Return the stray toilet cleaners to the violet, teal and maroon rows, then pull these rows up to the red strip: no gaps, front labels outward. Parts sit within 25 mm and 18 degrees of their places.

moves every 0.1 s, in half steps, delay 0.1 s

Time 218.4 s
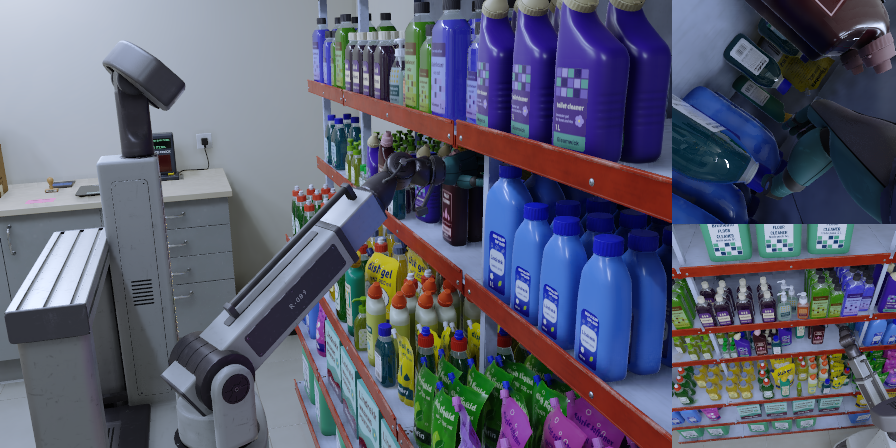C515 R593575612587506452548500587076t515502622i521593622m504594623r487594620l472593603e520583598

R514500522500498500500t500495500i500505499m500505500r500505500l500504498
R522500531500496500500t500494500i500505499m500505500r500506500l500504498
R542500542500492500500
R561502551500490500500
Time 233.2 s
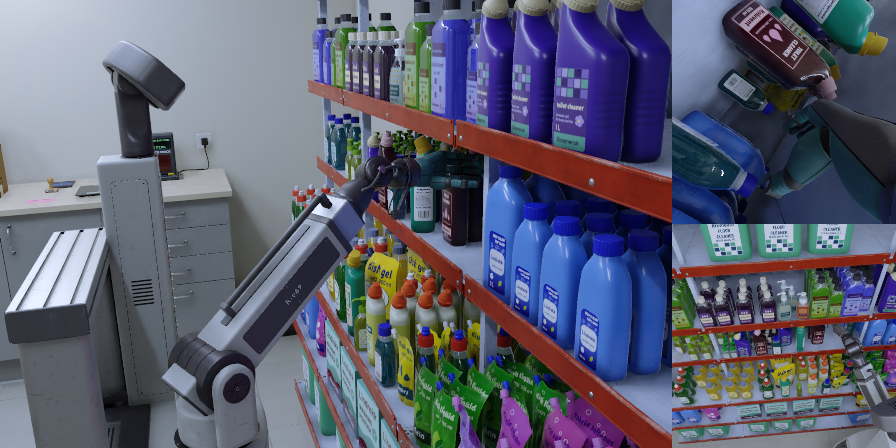C515 R579576614595507469531500595071t515505622i521590623m504592623r488590619l472591604e508583590

R530500473500506500500t500502500i500497501m500496500
R528500477500506500500t500502499i500496500m500496499r500496500l500497501
R521500481t500503500m500496500l500499501
R515500486i500496500m500495500r500496500
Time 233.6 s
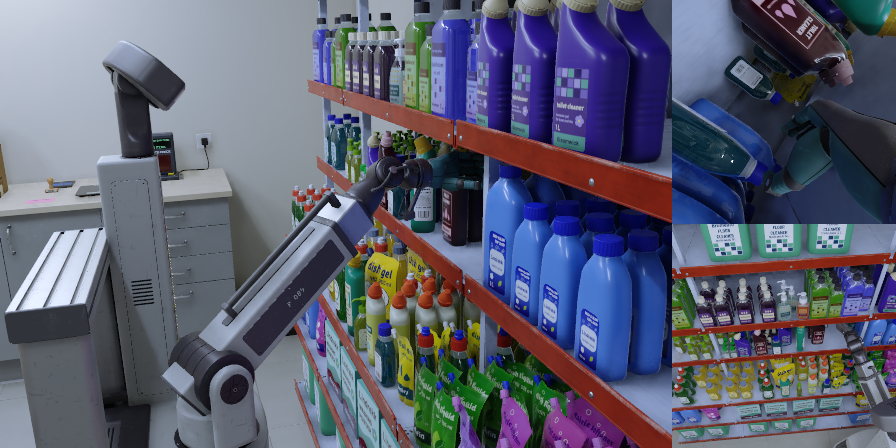C515 R585576609594507466535500594063t515508622i521585623m504587623r488586619l472588605e513583588

R514500489500502500500t500503500m500495500l500498501
R512500490t500503500l500497501
Ri500497500m500499500
Rt500510499i500493500m500497500
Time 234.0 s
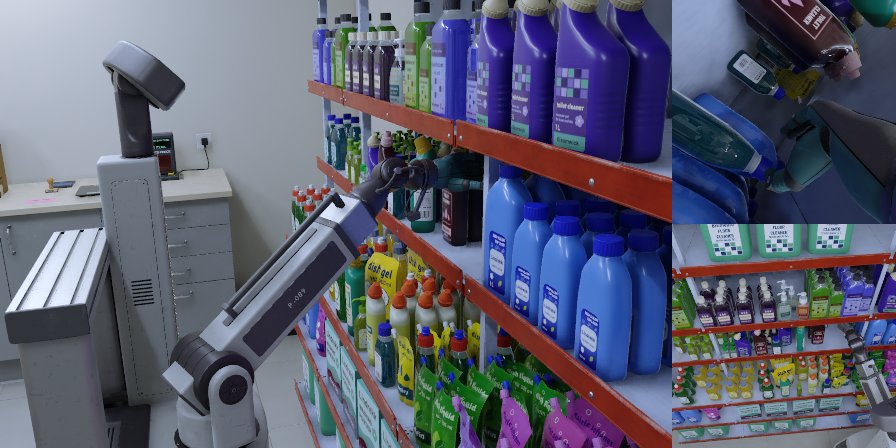C515 R587576607593507465535500594055t515512622i521582623m504583623r488584619l472585606e514583587

Rt500501500i500501500m499500500
Ri500502500
R505502497t500497500i500503500m499500500r500499500l500499500
R512502490501502502500m500499500
